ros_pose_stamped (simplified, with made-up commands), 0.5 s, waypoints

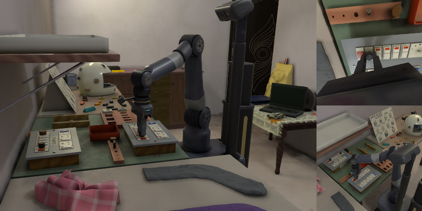R 391 205 58, 0 0 -100, 24 -97 0, 21. Base. Camera 614 1330 462, -24 -94 -25, -97 25 1
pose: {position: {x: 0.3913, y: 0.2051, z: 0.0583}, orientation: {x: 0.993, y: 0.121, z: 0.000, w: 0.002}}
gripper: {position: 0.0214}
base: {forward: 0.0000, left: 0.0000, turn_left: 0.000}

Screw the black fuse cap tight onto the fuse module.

pose: {position: {x: 0.3922, y: 0.2054, z: 0.0550}, orientation: {x: 0.900, y: -0.435, z: -0.001, w: 0.002}}
gripper: {position: 0.0121}
base: {forward: -0.0001, left: 0.0000, turn_left: 0.000}
